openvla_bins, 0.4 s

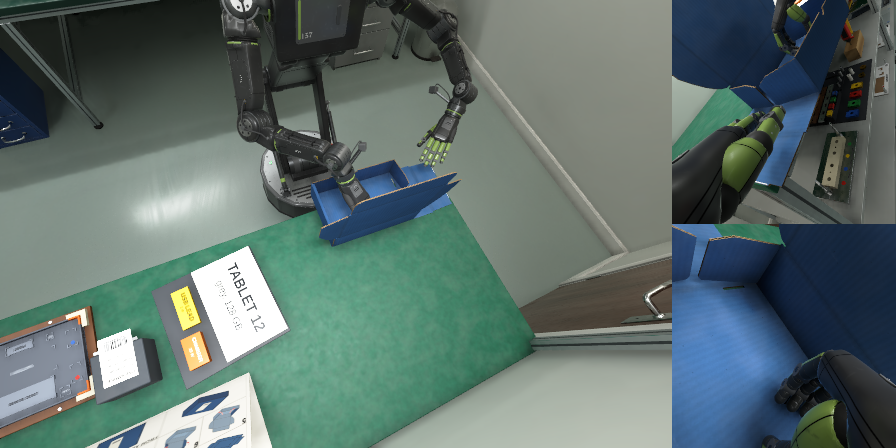R 64 -62 1038, -13 35 93, 73 67 -15, 32, tips 15 24 125, 21 70 125, 4 70 125, -12 71 122, -28 72 109. L 350 -280 1152, -18 53 83, 43 -71 55, 30, tips 56 -104 74, 26 -144 97, 4 -153 102, -18 -145 97, -40 -123 85. Base. Camera 1740, 10 -38 -92

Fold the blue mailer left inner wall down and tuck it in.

128 128 128 128 128 128 106 128 128 128 128 128 128 129 127 128 128 128 128 128 128 128 111 104 177 93 99 101 80 128 128 128 128 128 128 128 128 128 128 128 128 128 128 128 128 128 128
